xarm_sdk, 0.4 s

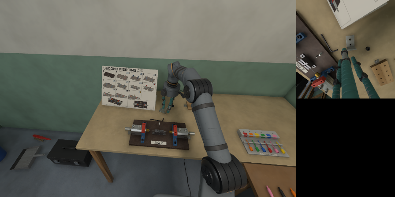R 664 100 76, -1 4 -100, 98 20 0, 40. Base. Camera 25 177 715, 75 7 -66, 9 -100 0
arm.set_servo_cartesian([663.8, 100.2, 75.6, -179.9, -2.3, 101.4])
arm.set_gripper_position(268)
base.move(0.0, 0.0, 0.0)

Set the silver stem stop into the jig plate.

arm.set_servo_cartesian([682.4, 102.6, 68.8, -179.8, -0.2, 99.3])
base.move(-0.2, 0.1, 0.0)
